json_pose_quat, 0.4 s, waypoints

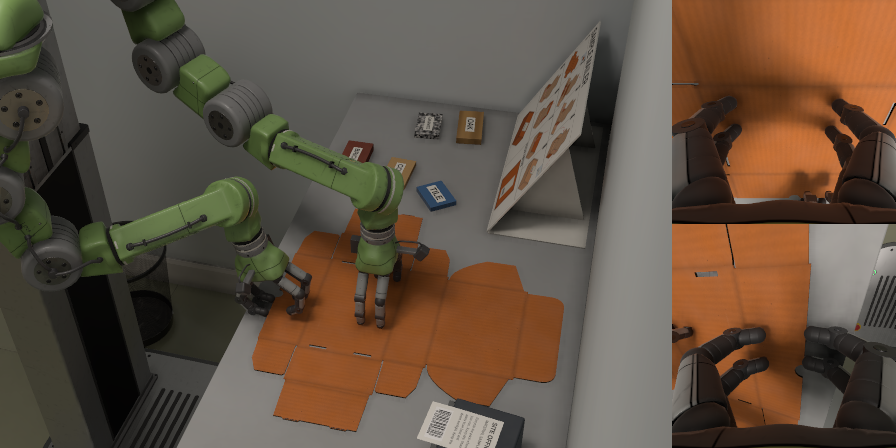R 381 -43 7, 29 1 -96, -96 -2 -29, 37, tips 18 -25 131, 18 28 131, -18 28 131, -18 -25 130. L 547 20 17, 1 -1 -100, 0 -100 1, 106, tips 18 61 146, 18 -61 146, -18 -61 146, -18 61 147. Base. Camera 876 -1179 1253, -24 72 -65, 96 28 -4
{"right": {"position": [0.381, -0.043, 0.007], "rotation": [0.106, -0.708, 0.691, -0.103], "gripper": 0.037, "thumb": [0.018, -0.025, 0.131], "index": [0.018, 0.028, 0.131], "middle": [-0.018, 0.028, 0.131], "ring": [-0.018, -0.025, 0.130]}, "left": {"position": [0.547, 0.020, 0.017], "rotation": [0.003, 1.000, 0.000, 0.003], "gripper": 0.106, "thumb": [0.018, 0.061, 0.146], "index": [0.018, -0.061, 0.146], "middle": [-0.018, -0.061, 0.146], "ring": [-0.018, 0.061, 0.147]}, "base": [0.000, 0.000, 0.000]}

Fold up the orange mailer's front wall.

{"right": {"position": [0.388, -0.044, 0.024], "rotation": [0.199, -0.687, 0.672, -0.193], "gripper": 0.024, "thumb": [0.018, -0.024, 0.131], "index": [0.018, 0.023, 0.130], "middle": [-0.018, 0.023, 0.130], "ring": [-0.018, -0.025, 0.131]}, "left": {"position": [0.538, 0.022, -0.006], "rotation": [-0.001, 1.000, 0.000, 0.000], "middle": [-0.018, -0.038, 0.149], "ring": [-0.018, 0.045, 0.149]}}
